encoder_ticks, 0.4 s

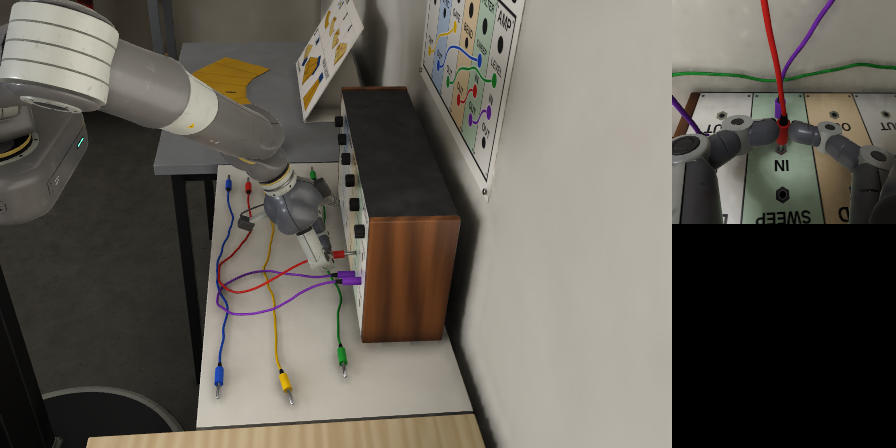R joints 54 65 62 128 -133 49 -15, 590 34 92, 46 10 -88, -7 99 7, 7, tips 0 -17 158, 30 124 157, 0 14 160, -30 125 157. Torso joints 839. Camera 563 -949 835, 3 82 -57, 100 -2 3
2657,2790,2749,3505,533,2602,1876,7,0,-17,158,30,124,157,0,14,160,-30,125,157,839

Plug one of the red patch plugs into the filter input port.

2657,2790,2749,3505,533,2602,1876,3,0,-17,157,30,125,157,0,7,159,-30,124,157,839
